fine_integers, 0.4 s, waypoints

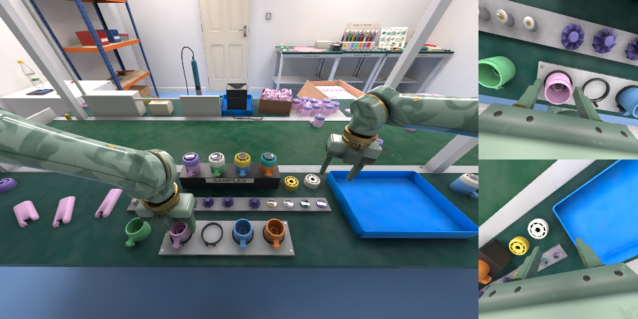R 568 -298 93, -1 0 -100, -34 -94 0, 66. L 424 159 41, -1 -1 -100, -3 -100 1, 62. Base. Head 0 42. Camera 232 0 455, 74 0 -67, 0 -100 0
56812,-29797,9347,-30936,5417,143,6639,42370,15854,4090,31353,-401,-81,6179,0,0,0,12,7336

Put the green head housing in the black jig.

56802,-29805,9373,-30933,5419,138,6639,42325,15843,5023,31345,-380,-61,6179,-15,-2,-1,174,7324
